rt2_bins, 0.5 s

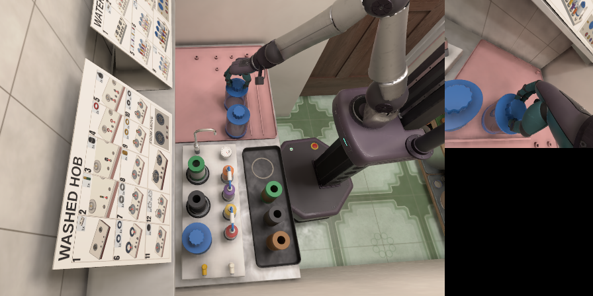R 483 -231 965, -1 0 -100, 91 -42 -1, 41, tips 15 18 125, 24 74 125, 6 74 126, -10 40 65, -21 39 59. Base. Camera 665 402 1881, -8 -37 -92, -99 14 3

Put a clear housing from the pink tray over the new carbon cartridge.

0 139 127 159 128 127 129 189 129 137 125 127 122 126 127 123 126 128 128 125 129 129 126 128 128 128
